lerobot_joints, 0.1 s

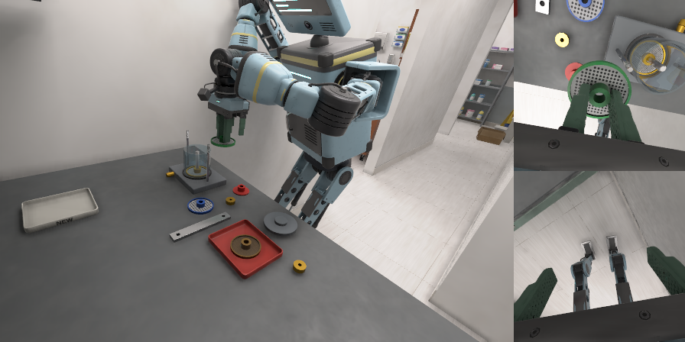R joints 159 -4 -147 122 -40 28 -115, 358 -71 118, 0 0 -100, 0 -100 0, 110. L joints 104 39 -76 97 88 -102 75, 503 202 188, 0 1 -100, 30 -95 -1, 24. Torso joints 467. Base. Camera 737 904 461, -41 -79 -46, -91 40 12
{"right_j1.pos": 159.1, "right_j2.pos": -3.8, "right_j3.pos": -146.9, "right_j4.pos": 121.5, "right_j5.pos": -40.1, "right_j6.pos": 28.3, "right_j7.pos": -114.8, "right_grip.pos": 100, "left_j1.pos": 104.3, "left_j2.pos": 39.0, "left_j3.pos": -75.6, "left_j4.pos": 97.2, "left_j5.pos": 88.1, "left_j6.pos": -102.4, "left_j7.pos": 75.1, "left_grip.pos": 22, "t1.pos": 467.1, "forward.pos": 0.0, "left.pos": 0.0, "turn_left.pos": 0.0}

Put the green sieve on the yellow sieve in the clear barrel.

{"right_j1.pos": 159.2, "right_j2.pos": -3.8, "right_j3.pos": -146.8, "right_j4.pos": 121.6, "right_j5.pos": -40.1, "right_j6.pos": 28.3, "right_j7.pos": -114.8, "right_grip.pos": 100, "left_j1.pos": 105.2, "left_j2.pos": 31.0, "left_j3.pos": -75.9, "left_j4.pos": 88.9, "left_j5.pos": 86.5, "left_j6.pos": -102.4, "left_j7.pos": 74.6, "left_grip.pos": 0, "t1.pos": 467.0, "forward.pos": 0.2, "left.pos": 0.2, "turn_left.pos": 0.0}
